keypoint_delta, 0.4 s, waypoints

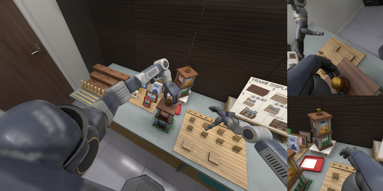R 376 588 338, -51 81 28, 49 0 87, 96, tips 15 -31 112, 21 124 112, 4 125 113, -13 125 109, -29 120 90. L 165 573 461, -1 100 0, -70 -1 72, 36, tips 14 -21 124, 24 -73 126, 6 -72 125, -10 -41 61, -22 -39 56. Base. Head 30 48. Camera 874, 0 75 66, 100 0 0

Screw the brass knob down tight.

R498500500501499500501499500t500500500i500500500m500500499l500502499 L498500500488499459513499539t500500500i500500500m500500500r500500503l501501503 B500500500
